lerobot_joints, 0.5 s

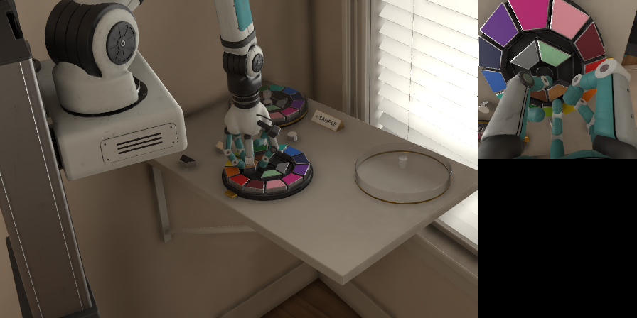R joints -35 54 117 1 9 -105, 396 240 35, 0 0 -100, -76 65 0, 33, tips 0 -27 147, 26 -9 108, 13 19 146, -14 18 147, -25 -9 108. Torso joints 874. Base. Camera -103 -1139 956, 27 80 -53, 93 -37 -8
{"j1.pos": -35.3, "j2.pos": 53.5, "j3.pos": 117.1, "j4.pos": 1.4, "j5.pos": 9.3, "j6.pos": -105.5, "grip.pos": 21, "thumb_x.pos": 0.0, "thumb_y.pos": -27.4, "thumb_z.pos": 146.9, "index_x.pos": 25.7, "index_y.pos": -8.6, "index_z.pos": 108.2, "middle_x.pos": 13.1, "middle_y.pos": 18.6, "middle_z.pos": 146.5, "ring_x.pos": -14.0, "ring_y.pos": 18.2, "ring_z.pos": 146.5, "little_x.pos": -25.5, "little_y.pos": -8.7, "little_z.pos": 108.1, "t1.pos": 874.2, "forward.pos": 0.0, "left.pos": 0.0, "turn_left.pos": 0.0}

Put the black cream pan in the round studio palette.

{"j1.pos": -35.7, "j2.pos": 50.0, "j3.pos": 119.1, "j4.pos": 1.1, "j5.pos": 10.9, "j6.pos": -102.6, "grip.pos": 21, "thumb_x.pos": 0.0, "thumb_y.pos": -28.2, "thumb_z.pos": 146.9, "index_x.pos": 26.0, "index_y.pos": -8.8, "index_z.pos": 108.9, "middle_x.pos": 13.0, "middle_y.pos": 18.6, "middle_z.pos": 146.0, "ring_x.pos": -12.8, "ring_y.pos": 18.0, "ring_z.pos": 146.5, "little_x.pos": -25.7, "little_y.pos": -8.4, "little_z.pos": 108.8, "t1.pos": 874.1, "forward.pos": -0.2, "left.pos": -0.1, "turn_left.pos": 0.0}
